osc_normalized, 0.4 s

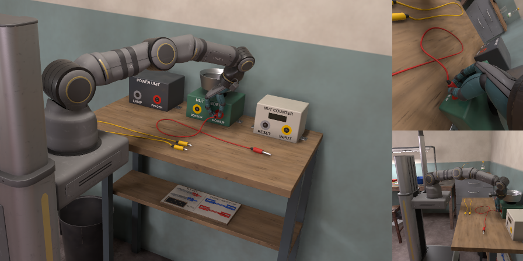R 565 -191 845, 10 -17 -98, -5 98 -18, 8, tips 15 28 104, 19 49 105, 4 49 105. Base. Camera -721 -694 1381, 84 37 -40, 43 -90 7

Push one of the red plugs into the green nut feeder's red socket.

[0.015, 0.006, 0.001, 0.004, 0.001, 0.019, 1.00, -0.010, -0.003, 0.001, 0.000, 0.000, 0.000, 0.000, 0.000, 0.000, 0.000, 0.000, 0.000]
